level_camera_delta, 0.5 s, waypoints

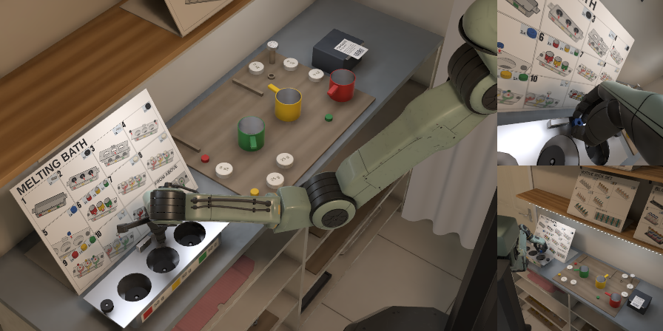R -209 1346 1066, 0 100 0, -22 0 97, 14, tips 19 41 149, 31 73 150, 8 74 150, -14 52 68. Base. Camera 1422, 0 72 69, 100 0 0

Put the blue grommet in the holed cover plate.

R500498500500500500502t500499500i500501500m500501500r500500500 B500500500
